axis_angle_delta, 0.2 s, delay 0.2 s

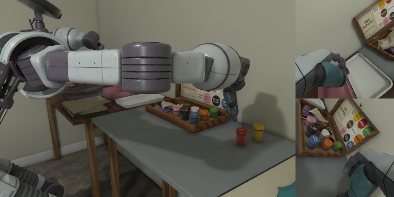R 747 -539 124, 14 -12 -98, 75 66 3, 57, tips 21 19 153, 30 96 154, 6 97 154. L 646 277 207, 8 -1 -100, -98 17 -8, 0, tips 44 -96 117, 41 -136 150, 8 -50 80. Base. Camera -131 -1148 497, 56 78 -28, 81 -59 -4

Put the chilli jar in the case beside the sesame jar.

right position: -1.3 -4.4 -1.3; rotation: 0.05 -0.08 -1.00 1.8; gripper: 5.7; thumb: 0.0 0.0 0.0; index: 0.0 0.0 0.0; middle: 0.0 0.0 0.0
left position: 0.0 0.0 0.0; rotation: 0.94 0.33 0.14 0.1; thumb: 0.0 0.0 0.0; index: 0.0 0.1 0.0; middle: 0.0 0.0 0.0
base: 0.0 0.0 0.0
